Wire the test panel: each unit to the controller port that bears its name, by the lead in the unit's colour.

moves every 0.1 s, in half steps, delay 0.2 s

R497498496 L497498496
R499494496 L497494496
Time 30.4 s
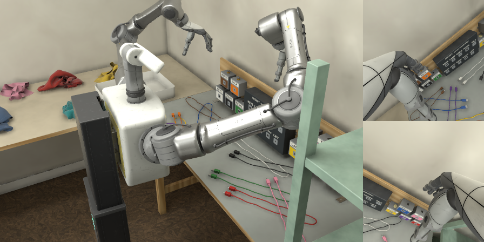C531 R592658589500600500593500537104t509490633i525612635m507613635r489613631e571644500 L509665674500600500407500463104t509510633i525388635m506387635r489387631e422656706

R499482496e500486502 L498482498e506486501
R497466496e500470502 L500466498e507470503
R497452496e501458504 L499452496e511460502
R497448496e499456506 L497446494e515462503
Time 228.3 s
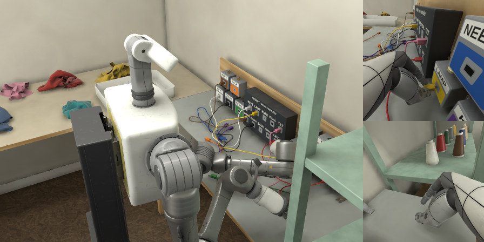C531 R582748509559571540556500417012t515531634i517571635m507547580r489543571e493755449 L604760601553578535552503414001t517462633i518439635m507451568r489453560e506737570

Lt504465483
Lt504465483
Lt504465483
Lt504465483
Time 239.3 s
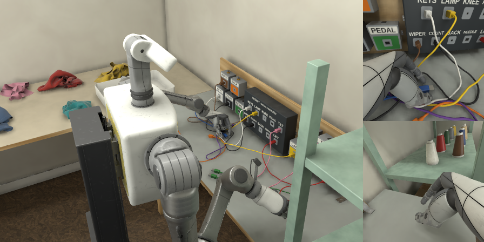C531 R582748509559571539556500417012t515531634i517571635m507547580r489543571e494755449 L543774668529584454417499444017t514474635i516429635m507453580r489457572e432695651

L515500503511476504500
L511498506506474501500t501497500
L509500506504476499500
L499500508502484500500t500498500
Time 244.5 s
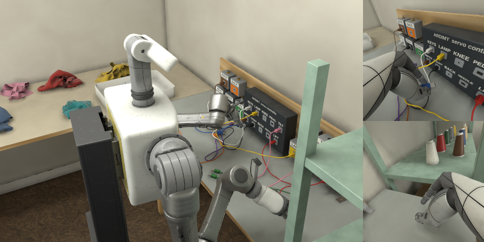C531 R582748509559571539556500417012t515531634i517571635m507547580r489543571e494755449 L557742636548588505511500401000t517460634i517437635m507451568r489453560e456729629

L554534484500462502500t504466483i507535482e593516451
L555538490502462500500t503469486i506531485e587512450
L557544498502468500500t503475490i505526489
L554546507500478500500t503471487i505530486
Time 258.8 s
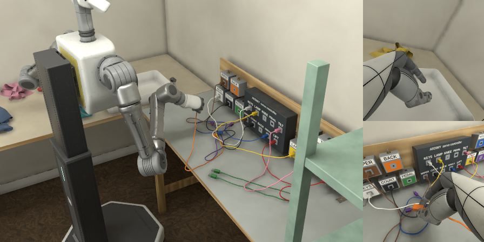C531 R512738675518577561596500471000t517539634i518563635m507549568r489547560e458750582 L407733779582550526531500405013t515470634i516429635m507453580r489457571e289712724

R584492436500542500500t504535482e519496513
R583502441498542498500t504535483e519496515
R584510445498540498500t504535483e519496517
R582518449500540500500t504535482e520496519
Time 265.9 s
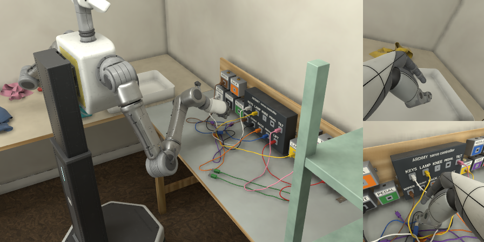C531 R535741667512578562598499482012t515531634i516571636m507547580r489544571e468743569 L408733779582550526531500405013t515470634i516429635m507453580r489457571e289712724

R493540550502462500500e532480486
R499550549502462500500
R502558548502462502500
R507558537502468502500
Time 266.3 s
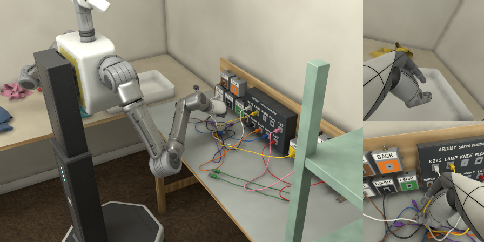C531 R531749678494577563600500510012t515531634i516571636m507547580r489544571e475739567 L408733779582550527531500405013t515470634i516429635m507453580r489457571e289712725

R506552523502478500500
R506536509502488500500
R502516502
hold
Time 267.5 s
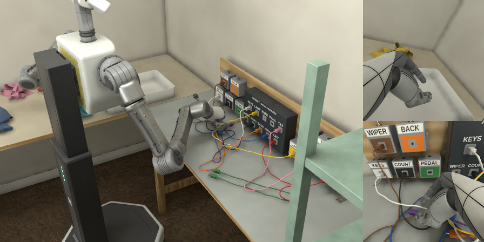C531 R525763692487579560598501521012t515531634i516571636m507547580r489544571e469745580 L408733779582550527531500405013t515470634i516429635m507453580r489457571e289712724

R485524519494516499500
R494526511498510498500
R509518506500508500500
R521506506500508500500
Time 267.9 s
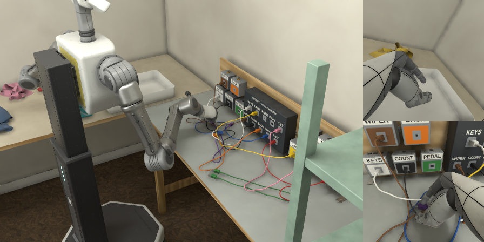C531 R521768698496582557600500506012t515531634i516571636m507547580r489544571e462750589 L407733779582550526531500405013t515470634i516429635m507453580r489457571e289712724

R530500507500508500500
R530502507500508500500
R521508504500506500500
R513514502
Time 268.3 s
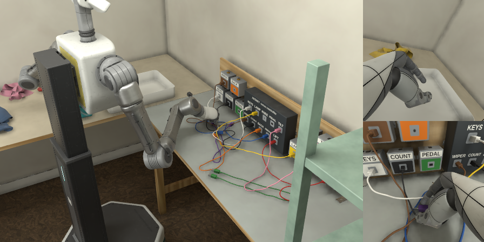C531 R526770699500582557600500500012t515531634i516571636m507547580r489544571e463750594 L408733779582550527531500405013t515470634i516429635m507453580r489457571e289712724

R504516499
R499516496500498500500e505498491
R501510492500484500500
R504504489500470500500
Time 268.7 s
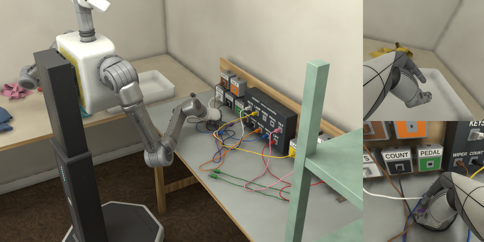C531 R528774700501582557600500498012t515531634i516571636m507547580r489544571e463750594 L407733779582550526531500405013t515470634i516429635m507453580r489457571e289712724

R504502487500466500500
R503502485500468500500t500499500
R502502486500474500500
R500502490500482500500
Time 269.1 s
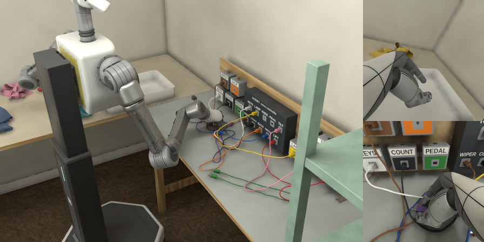C531 R528774699490582556598500518011t515532634i516571636m507547580r489544571e472745585 L407733779582550526531500405013t515470634i516429635m507453580r489457571e289712724

R501502494500490500500t500497500
hold
hold
hold
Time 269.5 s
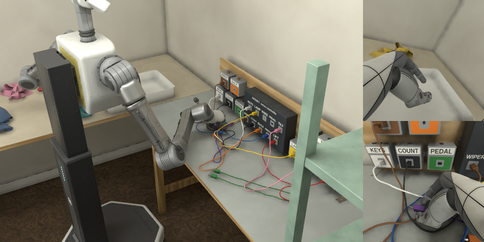C531 R529774698483582555596500529011t516532634i516571636m507547580r489544571e476743582 L407733779582550527531500405013t515470634i516429635m507453580r489457571e289712724

Rt500498501i500497500
Rt500502501i500494500
Ri500494500
Rt501504501i501494500
Rt501505500i501494500
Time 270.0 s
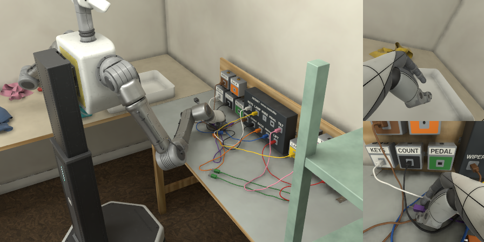C531 R529774698483582555596500529009t516532634i517567636m507547580r489544571e477743582 L407733779582550526531500405013t515470634i516429635m507453580r489457571e289712724

Rt501506500i501494500
Rt500503499i500497499
Rt502518494i503483493m500500498r500500499
Rt504532487i506469485m500500496r500500497
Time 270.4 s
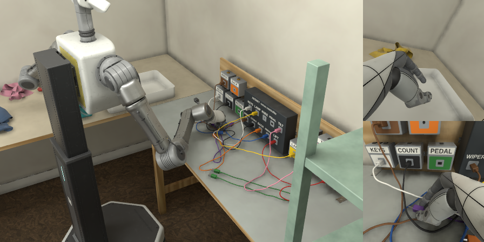C531 R529774697483582554596500529004t516535635i517562637m507547580r489544571e477742582 L407733779582550526531500405013t515470634i516429635m507453580r489457571e289712724

Rt505541480i508461478
R499496496t506541480m500500497r500500497
R498480488t505540480m500500497r500500497
R500460476t505537483i508464481m500500497r500500497e514488475
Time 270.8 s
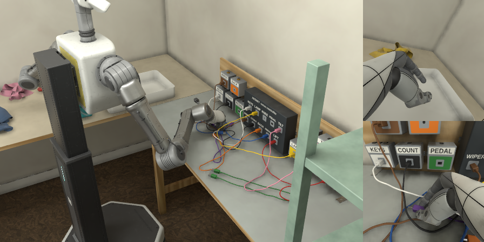C531 R529775697483582554596500529001t516537634i517560636m507547576r489544568e476743582 L407733779582550527531500405013t515470634i516429635m507453580r489457571e289712724

R497438460500508500500t503529488i505471486m500500497r500500497e506488466
R493422448500518500500t502521493i504479491m500500497r500501497e494494468
R491416437500526500500t502522492i504478491m500500497r500501497e483502471
R492416430500532500500t503526490i503474488m500500497r500501497e478506478
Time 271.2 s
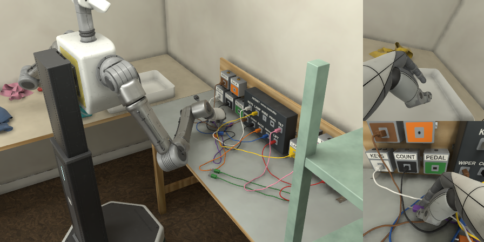C531 R528765691486582555597500525001t516537634i518561636m507547573r489544564e477741576 L408733779582550526531500405013t515470634i516429635m507453580r489457571e289711724

R497424427500536500500t504530488i505471486m500500497r500501498e477506484
R503434426498538500500t504534485i507467483m500501498e480506491
R510446429498540500500t504537483i507464480m500501498r500502499e484506499
R516454430498540500500t505540480i508461477e489508504
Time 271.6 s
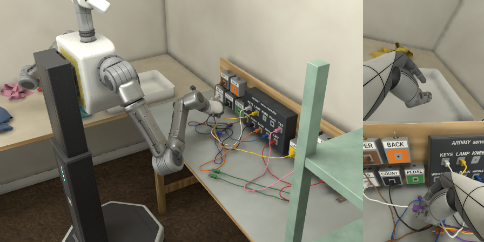C531 R528748677500582557600500501001t516537634i517560636m507548569r489545561e472742571 L407733779582550527531500405013t515470634i516429635m507453580r489457571e289712724

R523462435498540500500t505540480e494508509
R528468438498540500500t505540480e498506514
R532474441498540500500t505540480e503504518
R535480445498538500500t505539481
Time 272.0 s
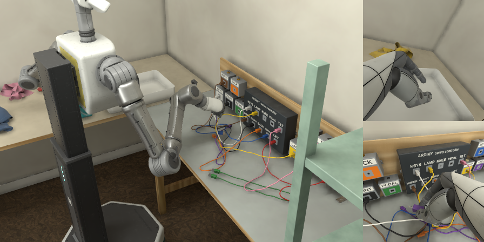C531 R533739662516582555596500472001t516537634i518560636m507549568r489547560e470743573 L408733779582550527531500405013t515470634i516429635m507453580r489457571e289712724

R542484450498538500500t504539481
R545488456498540500500t504540481
R548494461498540500500t504540481
R551496465498540498500t504540481e526496534
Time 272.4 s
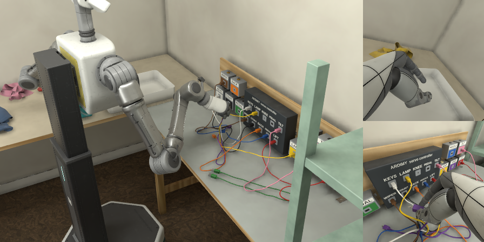C531 R542735651530583548584501446001t516537634i518560636m507549568r489547560e472744578 L408733779582550527531500405013t515470634i516429635m507453580r489457571e289712724

R554500470498540498500t504539481e531492535
R559502475498540500500t504539481
R560506483498538500500t504539481
R563508491498538500500t504539481
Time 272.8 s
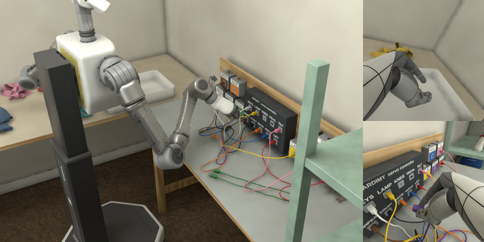C531 R554735644542583536565500424001t516537634i518560636m507549568r489547560e477743586 L408733779582550527531500405013t515470634i516429635m507453580r489457571e289712724

R563510501498534500500t504539481
R560510506500526500500t504539481e537480546
R548510510500514498500t503539481e530482529
R536508510t503539481e521486517
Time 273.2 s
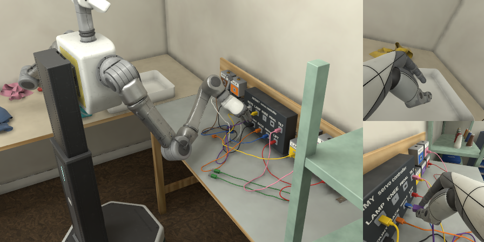C531 R568737643549584524543500410001t516537634i518560636m507549568r489547560e485740597 L408733779582550527531500405013t515470634i516429635m507453580r489457571e289711724

R519504505t503539481
Rt503539481
R498498498t502537483i507463479
Rt500529488i505470485m500501499r499500499
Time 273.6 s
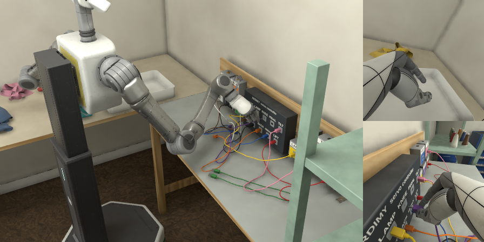C531 R575739644551584521540499408001t516537634i518560636m507549568r489547560e487738599 L408733779582550527531500405013t515470634i516429635m507453580r489457571e289711724

Rt499521493i503478491
Rt499520493i503479491
Rt499520493i500480492
Rt500521493i493484493m500499501r500500501
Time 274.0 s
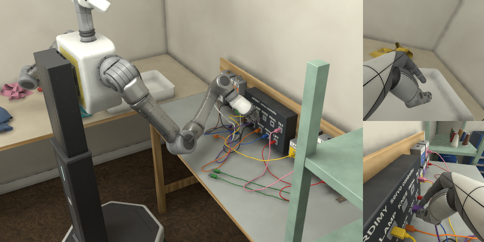C531 R574739645551583521540499408002t516537635i525559636m507549567r488547559e487738599 L408733779582550527531500405013t515470634i516429635m507453580r489457571e289711724

Rt500521493
Rt501521493i497481492
Rt501521493
Rt501521493
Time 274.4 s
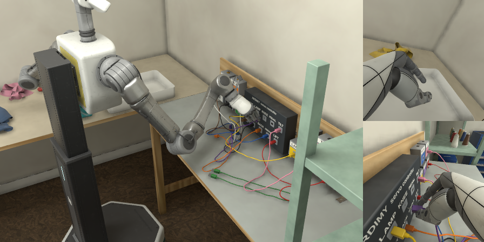C531 R574739645551583521540499408002t516536635i520560636m507549568r488547560e487738599 L408733779582550527531500405013t515470634i516429635m507453580r489457571e289711724

Rt501521493i503480492
Rt501521493
R502500498500500502500t501521493
R508500499t501521493
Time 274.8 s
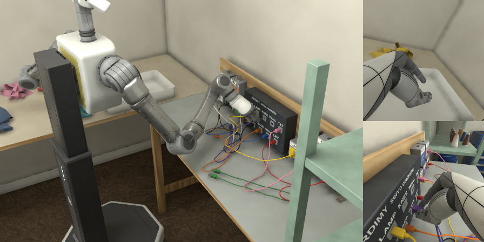C531 R574739644551583521540499408002t516536635i517560636m507548568r488547560e487738599 L408733779582550527531500405013t515470634i516429635m507453580r489457571e289711724

R512500500501502504500t501521493
R510500500t501521493
R508498501t500521493
R509498503t500521493
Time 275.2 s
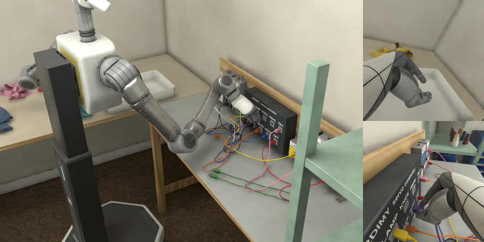C531 R576740645549585521539501408002t516536635i517560636m507548568r488547560e489737601 L408733779582550527531500405013t515470634i516429635m507453580r489457571e289711724

R511498504t500521493
R515500505t500522493
R520500509t500525490i504476489
R516502509t501529489i505473487
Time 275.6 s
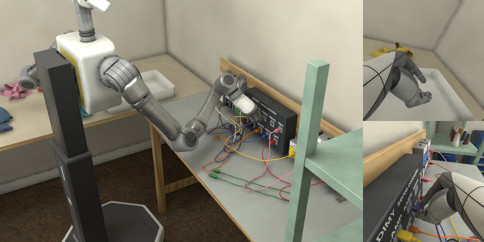C531 R578739646549585521539500408002t516536635i517560636m507548568r488547560e490736602 L407733779582550527531500405013t515470634i516429635m507453580r489457571e289711724

R509502506t501533486i505469484
R506502501t502535484i505466481
Rt502538481i506462478
R507500503t503540480i507461477
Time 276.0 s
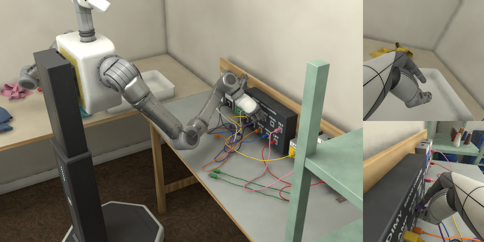C531 R580740647549585521539500408002t516537635i518560636m507549568r488547560e491735604 L408733779582550526531500405013t515470634i516429635m507453580r489457571e289712724

R509500505t503540480
R509502505t503540480
Rt503540480
R504500499t503540481
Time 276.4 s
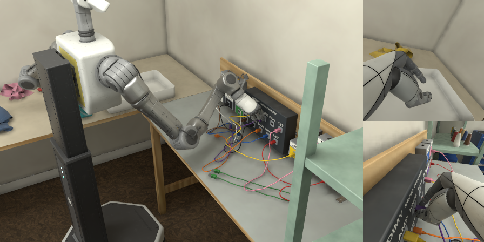C531 R581739647549585521539500408001t516537634i518560636m507548568r488547560e491735604 L407733779582550527531500405013t515470634i516429635m507453580r489457571e289712724

R499498496t502540481
R499498496t502540480
Rt502540480
Rt502540480
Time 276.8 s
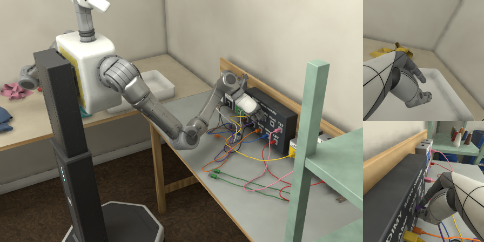C531 R580739647549585521539501408001t516537634i518560636m507549568r488547560e491735604 L408733779582550527531500405013t515470634i516429635m507453580r489457571e289712724

Rt502540480
Rt503546474i509456470
R502500502t505550470i510452465
R507502503t505551469i511451464
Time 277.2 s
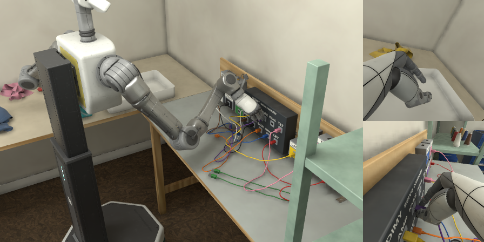C531 R580739647549585521539501408001t516537634i518560636m507549568r488547560e491735604 L407733779582550527531500405013t515470634i516429635m507453580r489457571e289711724

R507502505t505549470i511450463
R509502505t504547471i511448462
R512502500t503545473i511446461
R514502498t503544474
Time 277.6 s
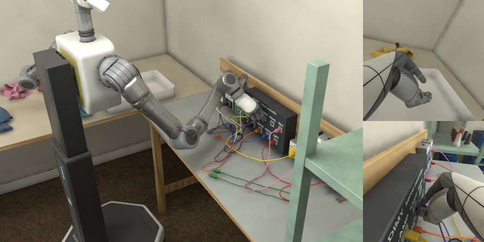C531 R580740648549585521539500408000t517542633i517565636m507549568r488547560e491735604 L407733779582550527531500405013t515470634i516429635m507453580r489457571e289712724

R516502499t503543474i512445460
R517502503t507546471i512447464
R517502505t507546471
Rt507545471
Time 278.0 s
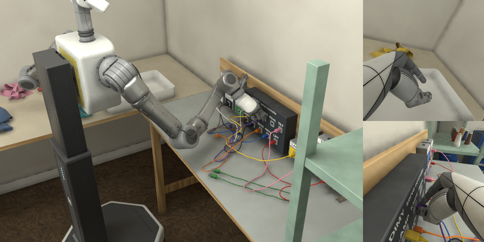C531 R581740648549585521539501408000t517542633i517565636m507549568r488547560e491735605 L407733779582550527531500405013t515470634i516429635m507453580r489457571e289712724

R503500493t507545471e504498489
R498498488t507545471
R498498488t507545471
Rt507545471
